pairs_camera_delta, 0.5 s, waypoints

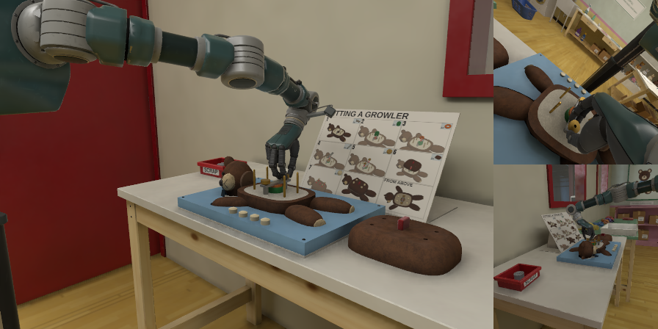R 109 26 1042, 2 98 18, -70 14 -70, 18, tips 16 31 124, 24 62 125, 6 65 125, -10 40 64, -21 39 58. Base. Camera 308, -2 -98 -20

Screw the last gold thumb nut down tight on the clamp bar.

position x=+0 y=+0 z=-1 rotation rx=+1.1 ry=+41.9 rz=+7.8 grip=-16 thumb thumb_x=+1 thumb_y=+15 thumb_z=-4 index index_x=-2 index_y=-8 index_z=-3 middle middle_x=-1 middle_y=-9 middle_z=-3 ring ring_x=+0 ring_y=+0 ring_z=-6 little little_x=+1 little_y=+0 little_z=-5 | base forward=+0 left=+0 turn_left=+0.0
